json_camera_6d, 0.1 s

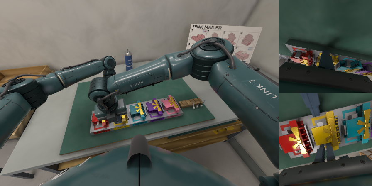R -99 123 470, 8 63 77, 97 -23 9, 8. L -125 60 545, 12 96 26, 97 -17 16, 0. Base. Head 0 46. Camera 1310, 0 -70 -72
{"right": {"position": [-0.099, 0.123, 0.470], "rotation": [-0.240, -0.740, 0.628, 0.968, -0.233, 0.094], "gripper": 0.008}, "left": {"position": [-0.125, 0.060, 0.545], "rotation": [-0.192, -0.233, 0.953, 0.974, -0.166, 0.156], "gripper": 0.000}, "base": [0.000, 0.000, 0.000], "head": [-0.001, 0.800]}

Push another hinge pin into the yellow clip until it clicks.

{"right": {"position": [-0.101, 0.117, 0.478], "rotation": [-0.240, -0.750, 0.616, 0.968, -0.231, 0.097], "gripper": 0.000}, "left": {"position": [-0.124, 0.071, 0.552], "rotation": [-0.193, -0.230, 0.954, 0.973, -0.169, 0.156], "gripper": 0.000}, "base": [0.000, 0.000, 0.000], "head": [0.000, 0.800]}
